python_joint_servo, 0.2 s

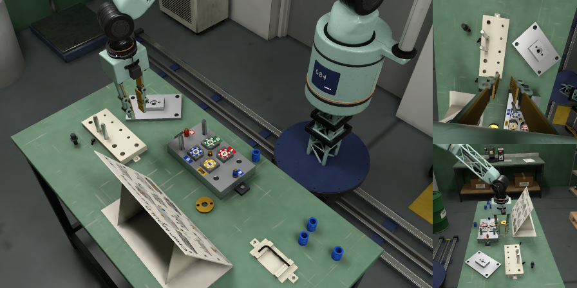R joints 16 47 85 0 50 74, 876 -239 174, -2 1 -100, -100 0 2, 34. Torso joints 167. Base. Camera 1390 741 1198, -44 -50 -75, -74 67 -1
arm.servo_j([0.277, 0.813, 1.478, 0.005, 0.870, 1.293])
arm.gripper.move(0.034)
torso.move(0.167)
base.move(0.000, 0.000, 0.000)

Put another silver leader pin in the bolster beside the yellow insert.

arm.servo_j([0.303, 0.873, 1.349, 0.003, 0.921, 1.260])
